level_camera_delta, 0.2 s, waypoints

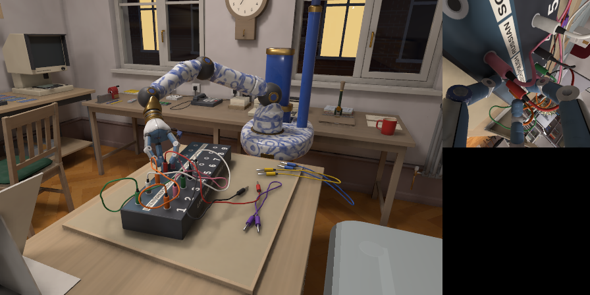R -169 368 813, 30 65 -70, 20 -76 -62, 36, tips 0 -32 149, 21 11 146, -18 12 148. Base. Camera 478, 0 36 93, 100 -1 0

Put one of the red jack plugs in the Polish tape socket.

R501487498503498506501t500501495i500500500m500500500 B500500500
